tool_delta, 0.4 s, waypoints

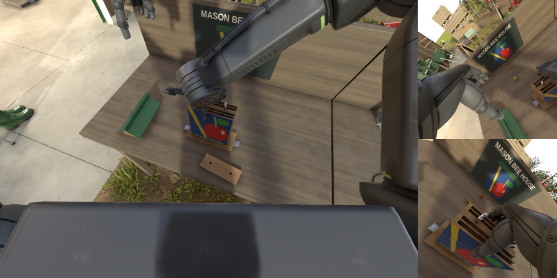R 1 384 326, 0 100 0, 33 0 94, 73, tips 13 -3 105, 17 82 105, 3 82 106, -11 83 102, -23 82 88. L -147 165 367, 0 100 0, -38 0 -93, 73, tips 13 4 104, 18 -82 106, 4 -82 106, -10 -82 102, -23 -82 88. Base. Camera 566, 0 88 47, 100 0 0

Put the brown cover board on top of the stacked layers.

R500500491500500500501t500500500i500500500m500500500r500500500l500499501 L500500500500500500501t500501500m500500500r500500500l500500500 B500500500
